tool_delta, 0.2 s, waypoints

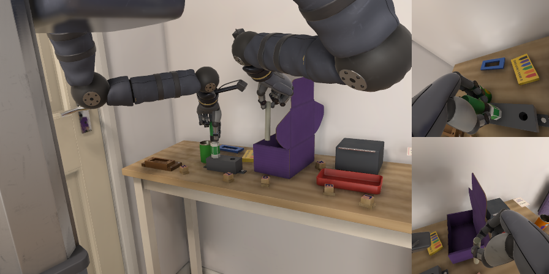R 162 156 863, -15 83 54, 96 0 27, 3, tips 15 34 124, 16 60 125, 7 45 63, -10 42 56, -22 42 51. L 12 273 1010, 0 100 0, -1 0 -100, 18, tips 16 -28 124, 24 -59 125, 5 -64 125, -10 -42 56, -22 -42 51. Base. Camera 389, -2 26 96, 100 7 0

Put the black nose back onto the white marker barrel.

R500500500500500500497t500507498i501493498m500500500r500501500l500500500 L499501502499500552485t500485496i499506498m500508497r500500501l500500500 B500500500
